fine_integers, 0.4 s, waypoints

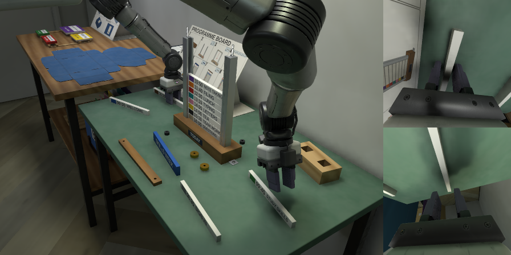R 445 -380 803, -8 -36 -93, 98 -20 -1, 30. L 528 318 734, 0 0 -100, -99 -13 0, 27. Camera -94 -813 1337, 46 73 -50, 85 -53 1
44537,-37979,80338,22296,18139,-4350,3034,52818,31827,73379,23566,-20713,10,2747

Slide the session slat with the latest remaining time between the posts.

44539,-37978,80338,22297,18142,-4355,3034,52819,31830,73387,23564,-20707,0,34
